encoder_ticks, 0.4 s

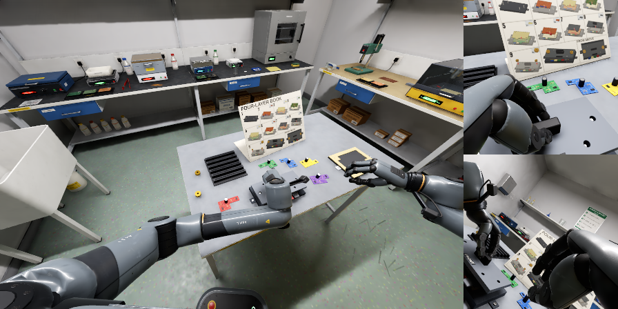R joints -6 84 -24 80 -1 62 63, 501 -421 171, 37 53 -77, 44 63 64, 15, tips 17 31 124, 25 62 124, 6 62 124, -13 40 67. L joints 38 5 -69 87 -10 -75 121, 532 -188 74, 24 -50 -83, -90 -43 0, 10, tips 16 -34 123, 25 -60 125, 6 -61 124, -14 -43 56. Torso joints 724. Base. Head 3 45. Camera 133 3 631, 71 3 -70, 5 -100 0
1979,3000,1779,2960,2038,2757,2764,15,17,31,124,25,62,124,6,62,124,-13,40,67,2476,2102,1260,3036,1937,1190,3429,10,16,-34,123,25,-60,125,6,-61,124,-14,-43,56,724,0,0,2048,2079,2556

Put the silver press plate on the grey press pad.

1976,3001,1782,2962,2039,2757,2762,15,17,31,124,25,62,124,6,62,124,-13,40,67,2472,2104,1259,3035,1933,1193,3431,0,22,-66,108,23,-42,117,6,-45,116,-13,-43,56,724,0,0,2048,2077,2556
